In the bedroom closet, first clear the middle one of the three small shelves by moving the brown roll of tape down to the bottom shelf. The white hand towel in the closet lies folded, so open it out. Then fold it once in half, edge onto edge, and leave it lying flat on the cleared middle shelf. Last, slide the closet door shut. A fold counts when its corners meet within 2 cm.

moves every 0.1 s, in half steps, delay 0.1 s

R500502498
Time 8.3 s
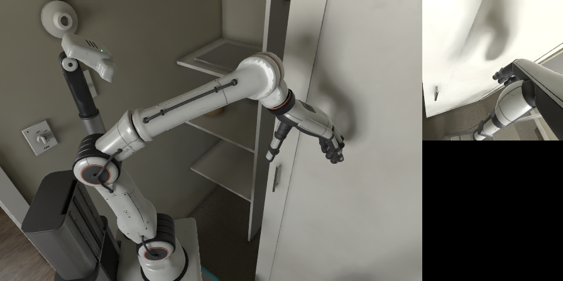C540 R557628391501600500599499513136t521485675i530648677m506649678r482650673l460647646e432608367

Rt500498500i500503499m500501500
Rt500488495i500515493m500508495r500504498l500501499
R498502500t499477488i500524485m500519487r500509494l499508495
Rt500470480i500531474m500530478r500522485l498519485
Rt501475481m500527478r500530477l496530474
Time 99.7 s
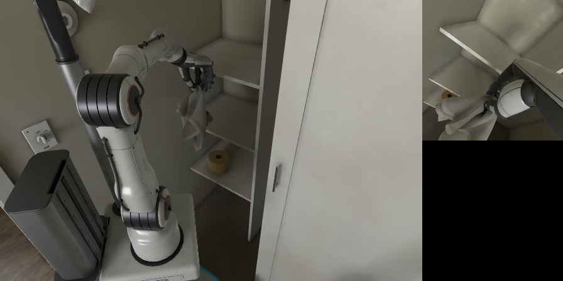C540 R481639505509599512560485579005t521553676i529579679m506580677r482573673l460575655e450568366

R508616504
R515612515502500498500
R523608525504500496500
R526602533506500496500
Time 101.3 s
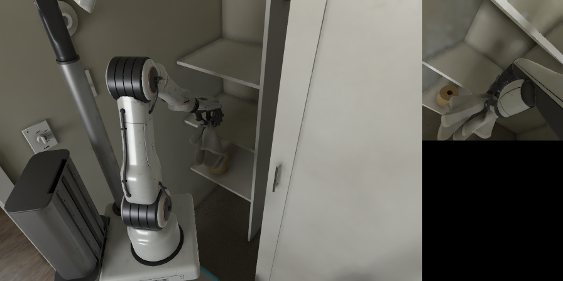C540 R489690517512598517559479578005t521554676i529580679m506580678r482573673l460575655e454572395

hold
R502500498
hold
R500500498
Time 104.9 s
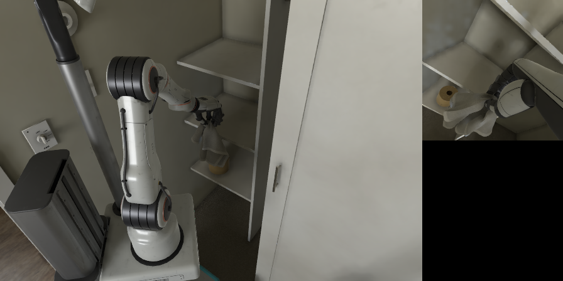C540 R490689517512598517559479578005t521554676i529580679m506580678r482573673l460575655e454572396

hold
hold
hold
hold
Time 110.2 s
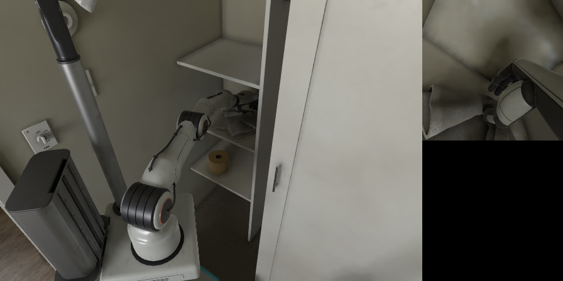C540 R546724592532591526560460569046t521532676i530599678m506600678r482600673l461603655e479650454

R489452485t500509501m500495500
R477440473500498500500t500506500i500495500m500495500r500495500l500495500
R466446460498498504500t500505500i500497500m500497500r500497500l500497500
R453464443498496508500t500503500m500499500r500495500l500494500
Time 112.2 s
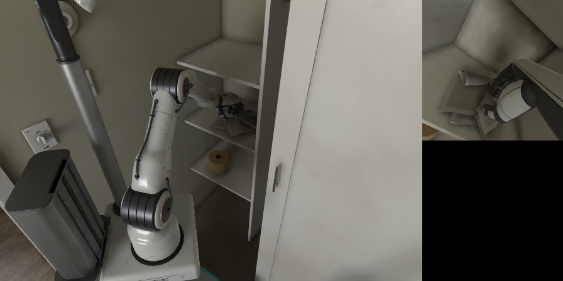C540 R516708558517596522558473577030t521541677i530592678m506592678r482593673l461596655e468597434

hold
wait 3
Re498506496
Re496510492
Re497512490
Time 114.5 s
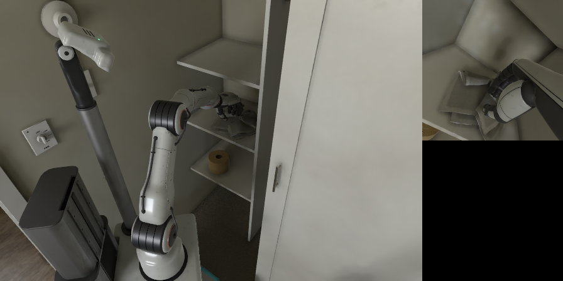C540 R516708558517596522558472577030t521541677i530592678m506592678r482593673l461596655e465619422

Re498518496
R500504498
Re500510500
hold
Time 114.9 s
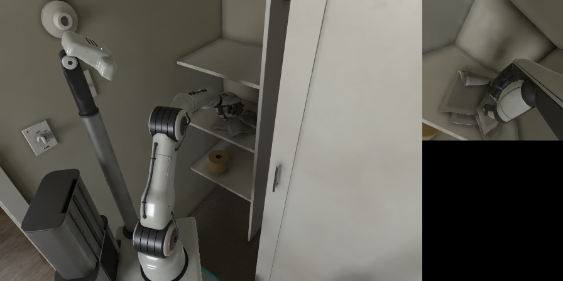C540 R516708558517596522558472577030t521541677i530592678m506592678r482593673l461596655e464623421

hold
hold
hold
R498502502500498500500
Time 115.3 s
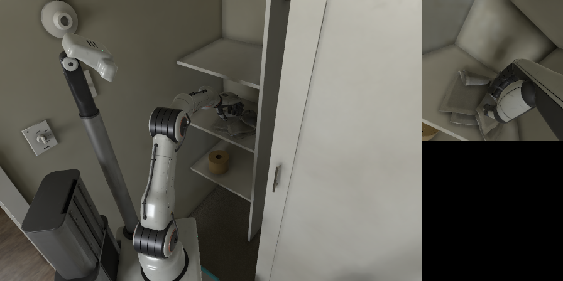C540 R516708558517596522558472577030t521541677i530592678m506592678r482593673l461596655e464624421

R499508518500486496500t500498500i500502500m500502500r500502500l500502500
R500514536499474490500
R500518546499468488500
R498518546499468490500
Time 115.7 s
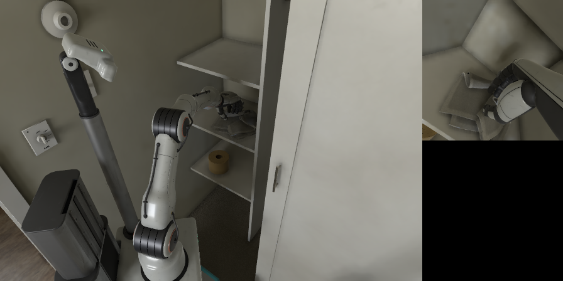C540 R516710564519596523546471584033t521539677i530594678m506594678r482594673l460597655e466626423

R498516542501470490500
R500512538501472490500
R500510536500474492500
R500512534502476492500
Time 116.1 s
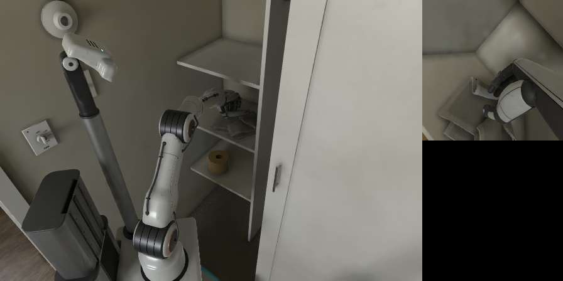C540 R516713574521595525524470592034t521539677i530594678m506594678r482595673l460598655e469632430

R500514534502476492500
R500516534498476494500
R500520532492480498500
R499526524488484499500
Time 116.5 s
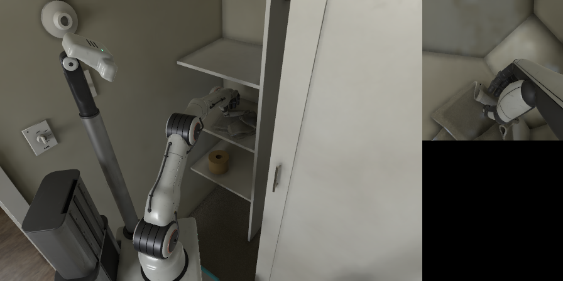C540 R516716581521594526506472596034t521539677i530594678m506594678r482595673l460598655e473640436

R499530516486490501500
R501530512484494503500
R501530512484496505500
R502524508488498503500
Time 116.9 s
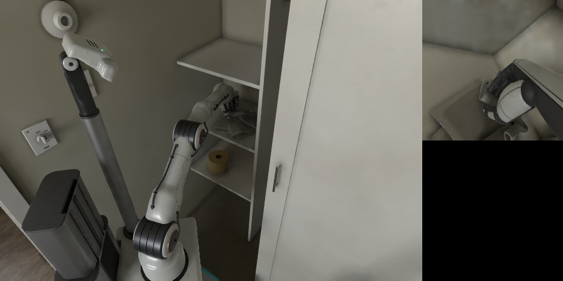C540 R516723585518597516499484599034t521539677i530594678m506594678r482595673l460598655e476652444

R500512500
hold
R498498498500500500500
R500502498
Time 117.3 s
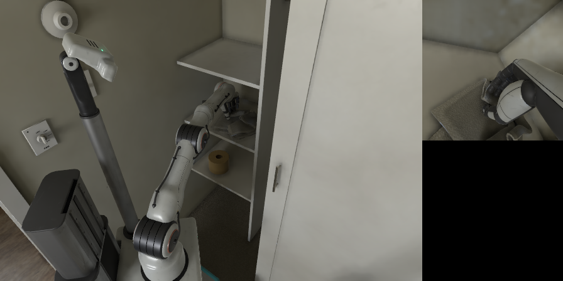C540 R516725585517598512499488599034t521539677i530594678m506594678r482595673l460598655e477659447

hold
hold
R498504498t500503500i500499500m500498500r500498500l500498500
R498506498t500506500i500496500m500495500r500494500l500495500
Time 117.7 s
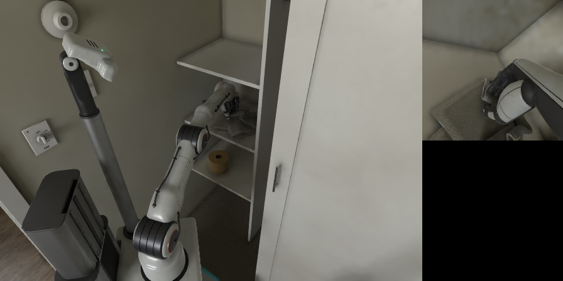C540 R517725586517598511499489599034t521539677i530594678m506594678r482595673l460598655e477660447

R498506496m500495500
Rt500505500i500495500m500495500r500494500l501495500
Rt500505500i500495500m500495500r500494500l501495500
Rt500505500i500495500m500494500r500494500l500495500
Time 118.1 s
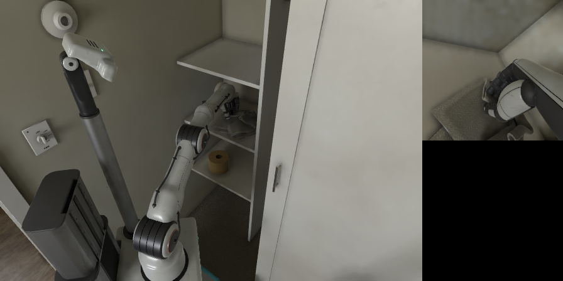C540 R516726586517598512499488599023t521545677i530590678m506589678r482588673l461592655e477660447

Rt500505500i500495500m500494500r500494500l500496500
Rt500505500i500494500m500494500r500494500l500496500
Rt500505500i500494500m500494500r500494500l500495500
Rt500505500i500494500m500494500r500494500
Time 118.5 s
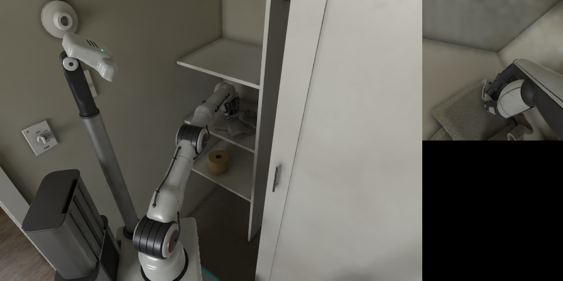C540 R516726586517598512499488599011t521551677i530584679m506582679r482580673l461586655e477660447

Rt500506499i500493499m500493499r500494500l500495500
Rt500506499i500492499m500493499r500494500l500495500
Rt500507499i500494499m500493499r500495499l500495500
Rt500502499i500498499m500493499l500495500
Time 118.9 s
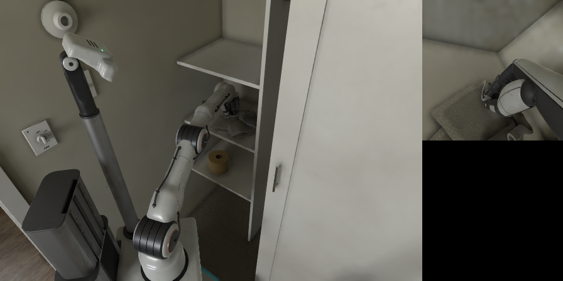C540 R516726586517598512499488599003t521554677i530579679m506576679r482572673l461579655e477660447

Rt501507498i500494498m500497498l500494500
Rt501515495i499490497m501495497
Rt502523493i499487496m501494497
Rt502523492i499487495
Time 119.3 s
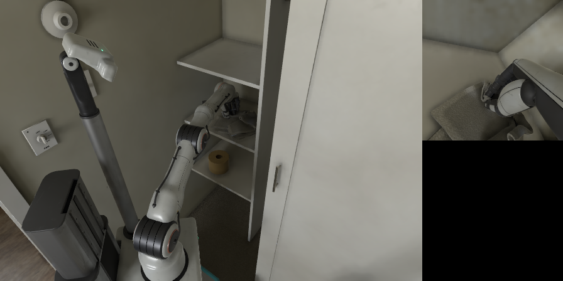C540 R516726586517598512499488599000t521554677i530578679m506574679r482570672l460573655e477660447

Rm500493497
hold
R498502498
R500490502508512500500
R502474506516524501500
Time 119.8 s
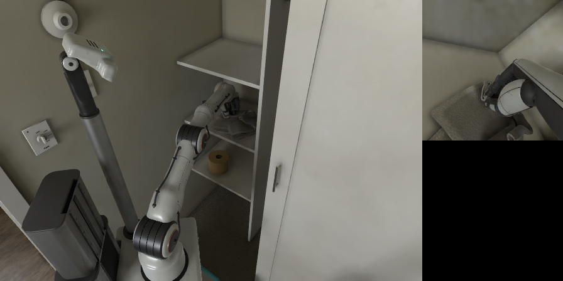C540 R516725586517598512499488599000t521555677i530578679m505574679r482570672l460573655e477660447

R503466512520528501500
R505470518522528501500
R506482528524524499500
R508490536524520495500
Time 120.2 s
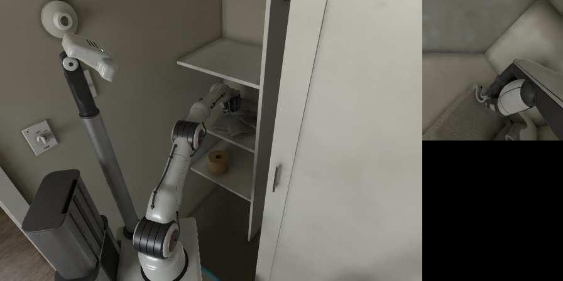C540 R518720589518596521518475595000t521556677i530578679m505574679r482570672l460573655e474653445

R508500536524518495500
R506500534522514495500
R506498530520512495500
R506502530518514495500
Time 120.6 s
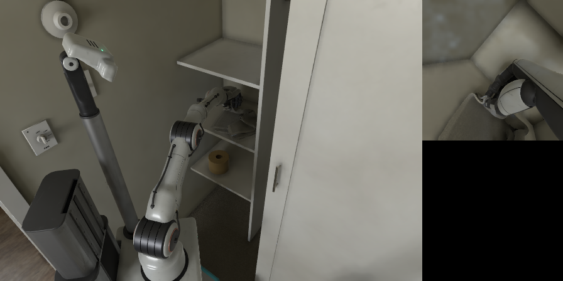C540 R520718598524591534530459586000t521556677i530578679m505575679r482570672l460573655e472656447

R506504530520512495500
R508506530520512495500
R508506530518512495500
R508514532520512493500
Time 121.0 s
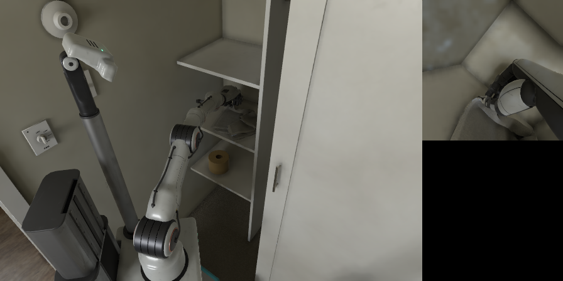C540 R522719605529585544536448577000t520556677i530578679m505575679r482570672l460573655e471662450

R512522537525512491500
R514526539527512491500
R510522533522510493500
R507520524520506493500
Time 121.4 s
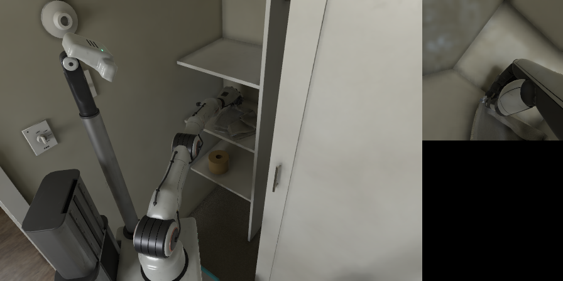C540 R525723613537576553540435565000t520556677i530578679m505575679r482570672l460573655e470678455

R503514514514504495500
hold
R500500498
hold
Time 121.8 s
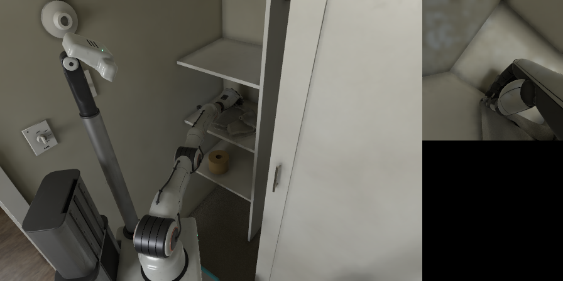C540 R526726618541570558540429558000t520557677i530578679m505575680r482570672l460573655e469695457

hold
hold
Rt503519493m501492496
Rt503511496i499494497m501498497r500505501l500506501
Rt502496499i499505499m501509498r500510500l499512501
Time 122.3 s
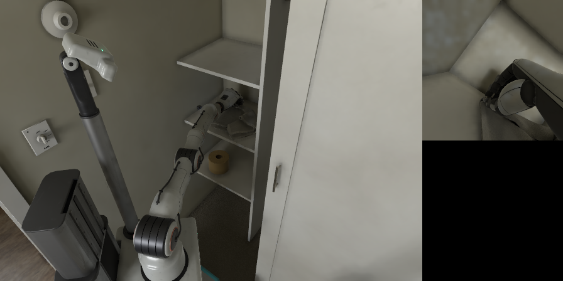C540 R526726618541570559540428557000t520557676i530578679m505576680r482570672l460573655e469697457

Rt501485500i500514500m501514499r501516500l500521500
Rt501483501i500514500m500515500l500515500
Rt501483501m500510500r500512500l501509499
Rt500485502i500503500m500504500r499508500l501504500
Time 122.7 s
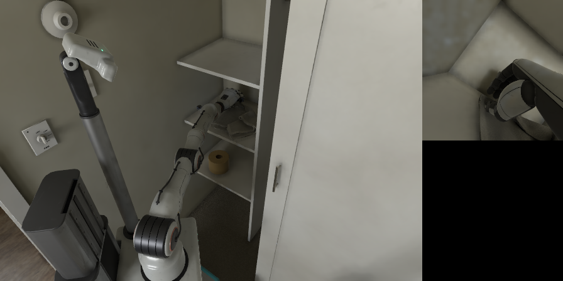C540 R526725618541569559540428557022t521548675i530591678m506591678r483586672l460593655e469697457

Rt500486502
Rt500486502i500499500m500499500l500502500
Rt500486502
Rt500486502
Rt500486503
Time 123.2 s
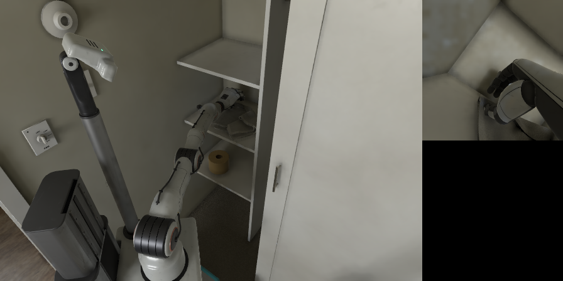C540 R527724618541569559540428557028t522543675i530592678m506592678r482593672l461596655e469697457

Rt500485503
R498508494
R498490492500502500500t499485503
R499470486
R498462472496500504500
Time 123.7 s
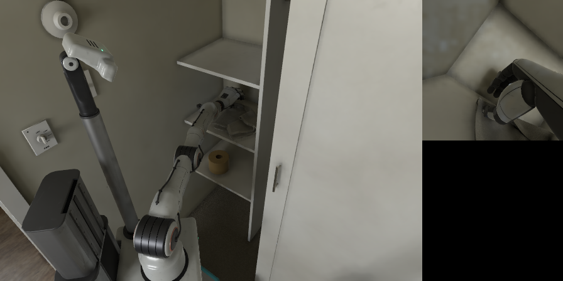C540 R527722618542569559540428556036t522535677i530592678m506592678r482593672l461596655e469694457

R500464458492500506500t500497501
R503470448490502507500t500507499
R504478434483502511500t501511498
R506478418479502513500t500510498
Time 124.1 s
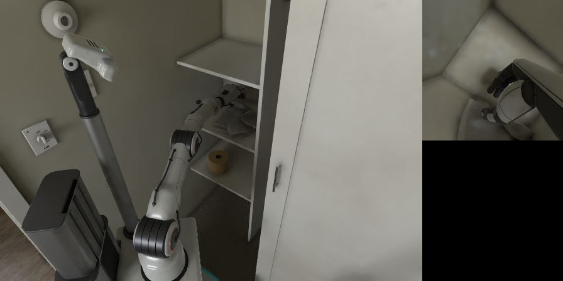C540 R527715609539574555544433560039t521532678i530592678m506592678r482593672l461596655e469670453

R511480406479504515500t500506499
R513486403477504515500
R517492403477504515500
R521494405477506513500
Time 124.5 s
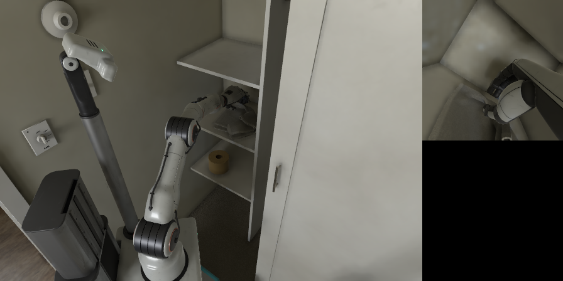C540 R529712589532585543551447567031t521540677i530592678m506592678r482593672l461596655e470647442

R527500403477508511500
R527506405479506511500
R531508406481506511500
R531508410481508509500
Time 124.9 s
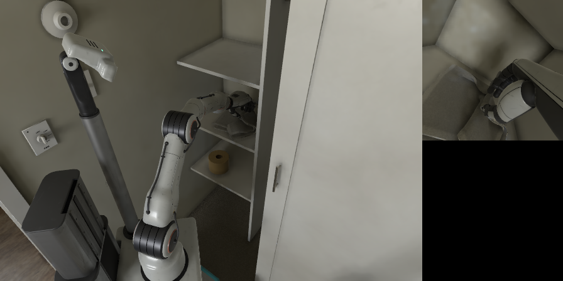C540 R534713569526592529558461571030t521540677i530592678m506592678r482593672l461596655e471634432

R526506421481506509500
R519506439486504507500
R512504463492502504500
hold
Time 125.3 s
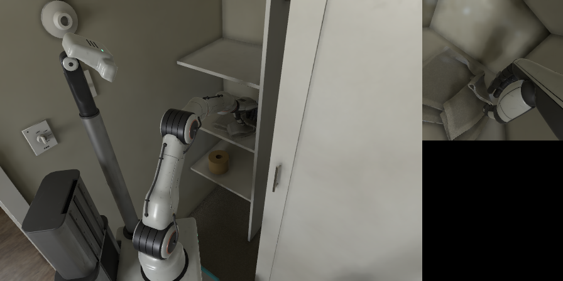C540 R540714553522596519563471572030t521540677i530592678m506592678r482593672l461596655e472628424

hold
hold
R497500522498514500500t500499500i500502500m500502500r500501500l500502500
R493500548498528502500t500497500i500503500m500503500r500503500l500503500
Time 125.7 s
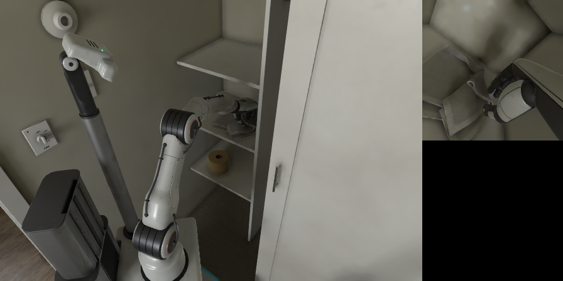C540 R540714553522596517564472572030t521540677i530592678m506592678r482593672l461596655e472627423

R488504565498532500500
R490504566500532500500
R493504556500530500500
R494508546498526500500
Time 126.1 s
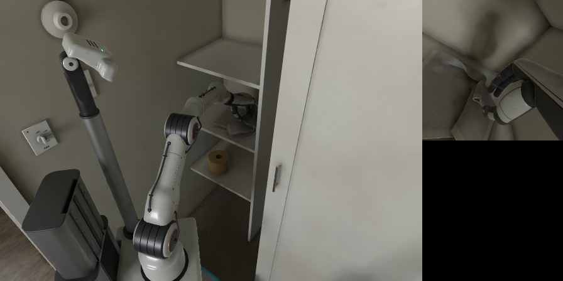C540 R539714566524597511580475555036t521538677i530595678m506595678r482596672l461599655e471640437

R496516532498518502500
R499526520498512506500
R503530510498510508500
R504532506496508508500
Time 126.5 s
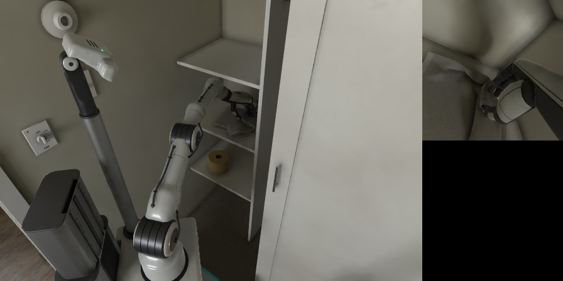C540 R538718572521598505587479544036t521538677i530595678m506595678r482596672l461599655e471659449

R502524502
R500512500500502502500
hold
hold
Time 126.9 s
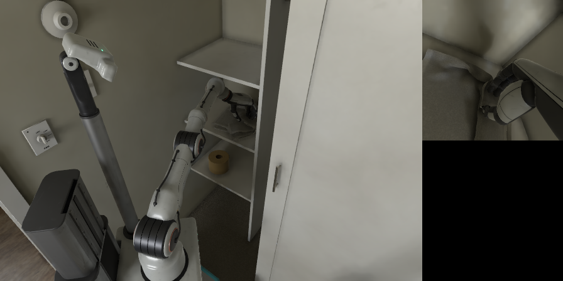C540 R538722573518598503590483541036t521537677i530595678m506595678r482596672l461599655e473671453

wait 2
Rt501501500
Rt501502500i500499500m500499500r500499500l500499500
Rt501506500i500495500m500495500r500495500l500495500
R498506496
Ri500494500m500495500r500495500l500495500
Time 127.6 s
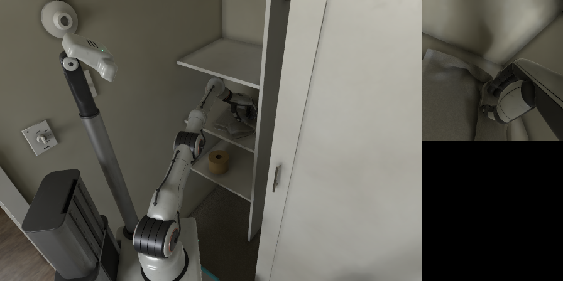C540 R538722573518598503590483541031t521540677i530592678m506592678r482593672l461596655e473672453

R500504496t500504500i500494500m500495500r500495500l500495500
Rt500504500i500494500m500495500r500495500l500495500
Rt500505500i500493500m500495500r500495500l500495500
Rt500506500i500493500m500494500r500495500l500495500
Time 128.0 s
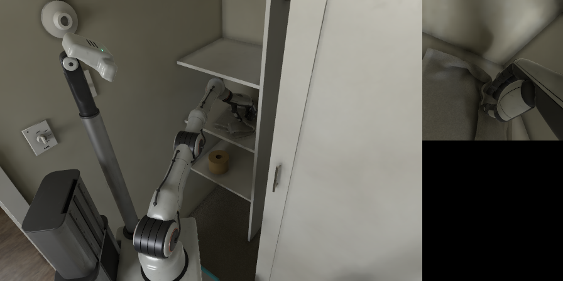C540 R538723573518598503590483541022t521544677i530587679m506586678r482587672l461590655e473672453

Rt501506499i500492499m500494499r500495500l500495500
Rt501507500i500491499m500494500r500495500l501494500
Rt501502499i499491498m500494499r500495500l501494500
Ri499496499m500494500r500495500l500494500
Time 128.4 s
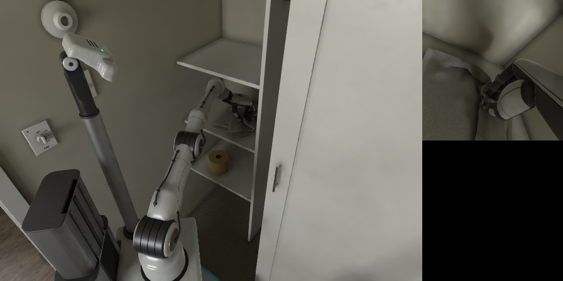C540 R539723573518598503590483541014t521546678i531581679m506581679r482581673l461583655e473672453

Rm500493499r500495500l500495500
Rm500494499r500495500l500495500
Rm500493499r500495500l500495500
Rt501505499i500496499m500497499r500495500
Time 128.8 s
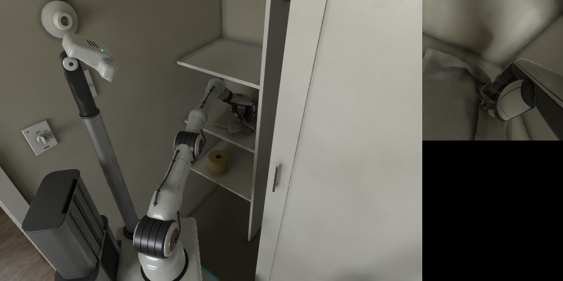C540 R539723573518598503589483541012t521545677i530580679m505576679r482575673l461576655e473672453

Rt501512497i500492497m500496497
R498500496t502519495i499488496m501494496
R498488496500498498500t502522494i499487496
R504478496498496494500i499488496m501493497
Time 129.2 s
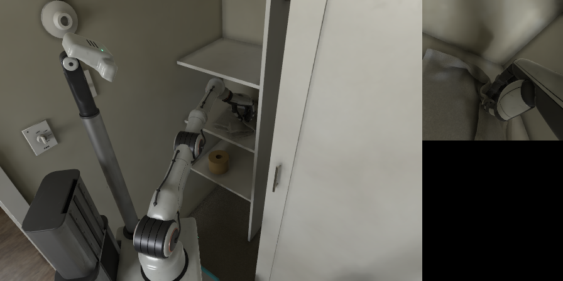C540 R539722573518598503589483541007t521548676i530577678m506575678r482570673l461573655e473672453

R512474497499492486500t502520494
R516480497499486482500i499488496m500492497
R516478499501484480500
R514482499501488484500
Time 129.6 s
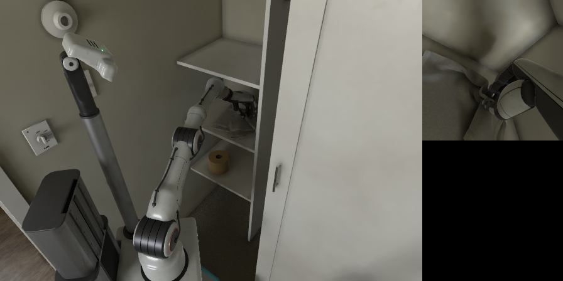C540 R542717574528596503583474548005t521550676i530577679m505575679r482570673l461573655e472665451

Rt502520494i499487495m501492496
hold
hold
R498500496502500498500m501491496
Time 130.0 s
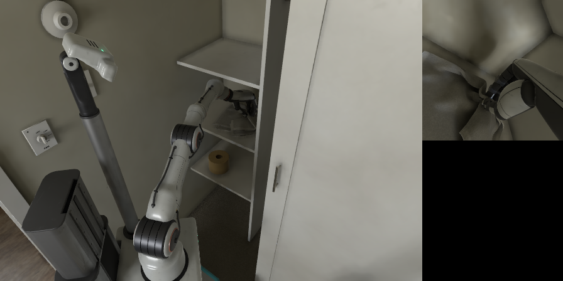C540 R544715574533594504580470552005t521550676i530577679m506575679r482570673l461573655e472661449

R500502494
R503514486500496502500
R507526474500492506500m500491496
R512530469502490506500
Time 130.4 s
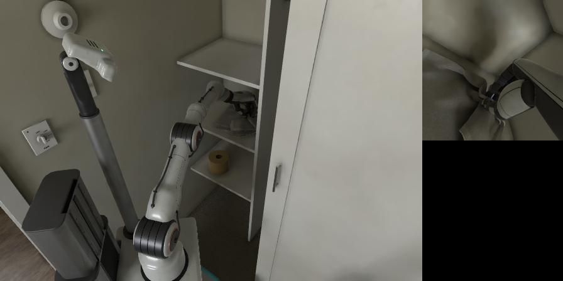C540 R544718572532595505579470553005t522550676i530577679m506575679r482570673l461573655e472658448

R508528470502490506500
R503518480502494504500
hold
hold
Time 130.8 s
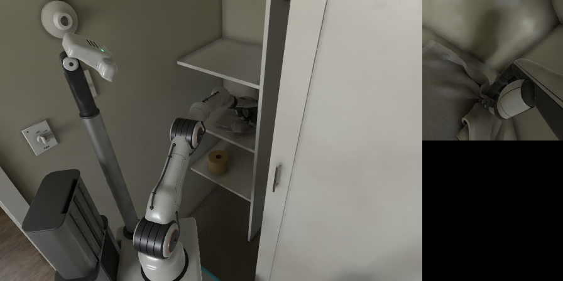C540 R546722568529595508577472557004t522550676i530577679m505574679r482570673l461573655e474649443

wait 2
Rt501519494i499488496m501493496
Rt501510497i500497498m501501498r500508501l499507501
Rt500497499i500510499m500514499r501513500l499515501
Rt500489500i500517500m500518500r500518500l500519500
Rt499487500i500516499m500516499r501512499
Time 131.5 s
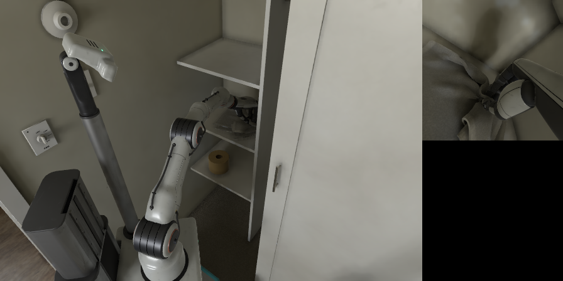C540 R546722568528596508577472557008t522550676i530580679m506579678r482577673l460580656e474649443

Rt500488501r500512500l501509499
Rt500492501i500503500m500503500l501506499
Ri500499500
Rm500499500l500502500
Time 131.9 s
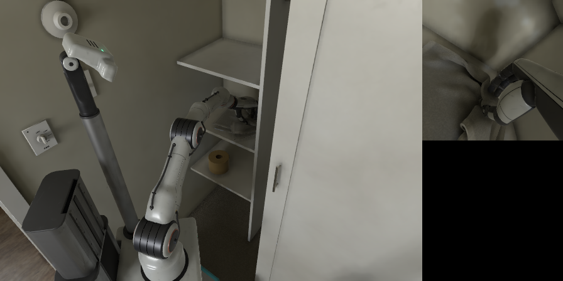C540 R546722568528596508577472557037t521537676i530596678m506595678r482593673l461596655e474649443

hold
Rt500499500
Rt500502500r500497500l500497500
Rt500507499i500498500m500499500r500495500l500494500
R498494498500498500500t501511498i500496499m500497499r500495500l500495500
R496474494504494496500t501511498i500495499
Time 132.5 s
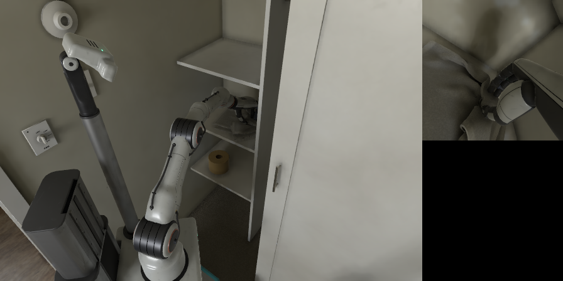C540 R546722568528596508577472557035t521538677i530594678m506594678r482592673l461595655e474649443

R493456484506488492500t501506499r500498500l500498500
R484458461504486494500t499500500i500499500m500499500r500498500
R475476441500488500500t499497501r500498500l500498500
R470492426498488504500t499492502i500505501m500503501r500506500l500507500
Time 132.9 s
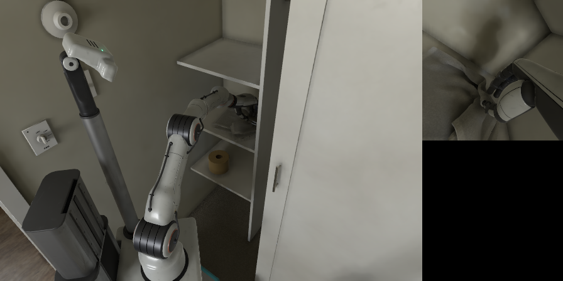C540 R544715564531594513571468562022t522547675i530589677m506591677r482589673l461591655e472640436

R466502418494488506500r500507500
R467506414492490508500
R470506420494490508500t500498500
R476506435494492506500
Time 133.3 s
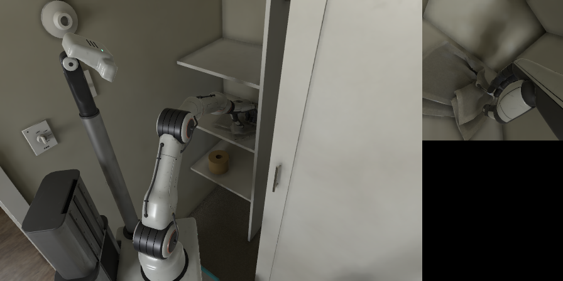C540 R537714548528595513566471569033t521540677i530594678m506594678r482594673l461598655e469625422

R483506453494496506500
R489506475496498504500
hold
R500502498
